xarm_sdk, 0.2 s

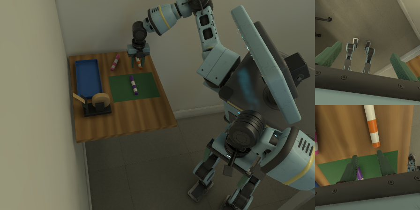R 68 -689 47, 2 1 -100, -83 55 -1, 42. L 432 -7 267, 0 0 -100, 0 -100 0, 110. Base. Camera 891 35 963, -55 -37 -74, -64 76 10
right.set_servo_cartesian([67.8, -688.9, 47.4, -179.4, 0.8, -123.4])
right.set_gripper_position(322)
left.set_servo_cartesian([432.2, -7.3, 267.0, 179.9, 0.0, 0.1])
left.set_gripper_position(850)
base.move(0.0, 0.0, 0.0)

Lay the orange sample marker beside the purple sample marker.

right.set_servo_cartesian([29.1, -721.0, 41.2, -179.5, 0.4, -122.7])
left.set_servo_cartesian([432.2, -7.3, 267.1, 180.0, 0.0, 0.1])
